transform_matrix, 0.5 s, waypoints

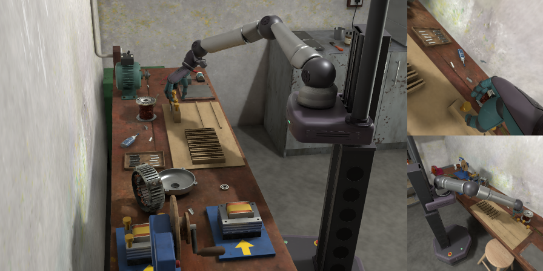R 594 -384 122, 0 0 -100, 89 45 0, 39, tips 15 20 125, 23 74 126, 6 74 126, -10 40 66, -21 39 59. Base. Camera 387 1650 994, 4 -89 -46, -100 -5 2
matrix: -0.452 0.892 0.002 0.594 0.892 0.452 0.004 -0.384 0.003 0.004 -1.000 0.122; gripper: 0.039; thumb: 0.015 0.020 0.125; index: 0.023 0.074 0.126; middle: 0.006 0.074 0.126; ring: -0.010 0.040 0.066; little: -0.021 0.039 0.059
base: 0.000 0.000 0.000

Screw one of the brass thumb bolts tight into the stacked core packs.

matrix: -0.452 0.892 0.002 0.595 0.892 0.452 0.005 -0.381 0.003 0.004 -1.000 0.091; thumb: 0.014 0.020 0.125; little: -0.021 0.039 0.060
